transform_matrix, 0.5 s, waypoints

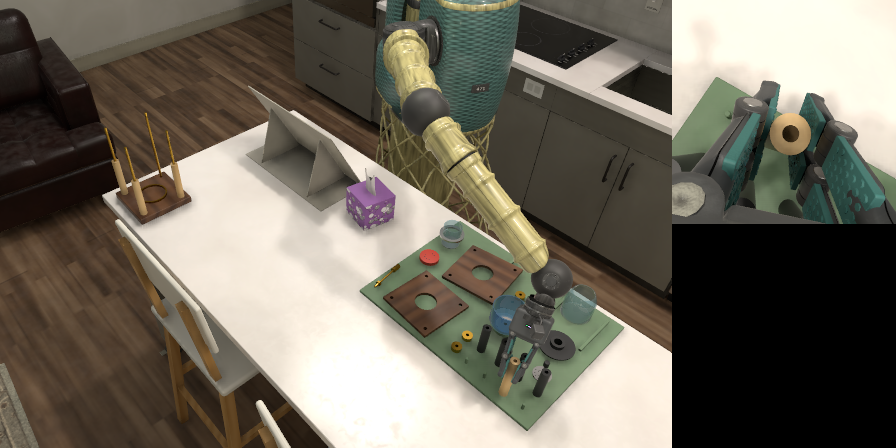R 1058 -315 109, 37 -44 -82, -77 -64 0, 19. Base. Camera 1669 -919 1250, -71 21 -67, 28 96 1
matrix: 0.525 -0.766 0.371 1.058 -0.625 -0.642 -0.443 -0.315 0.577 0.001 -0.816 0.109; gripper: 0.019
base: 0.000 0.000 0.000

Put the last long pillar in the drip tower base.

matrix: 0.497 -0.796 0.344 1.031 -0.649 -0.605 -0.461 -0.345 0.575 0.006 -0.818 0.185; gripper: 0.000
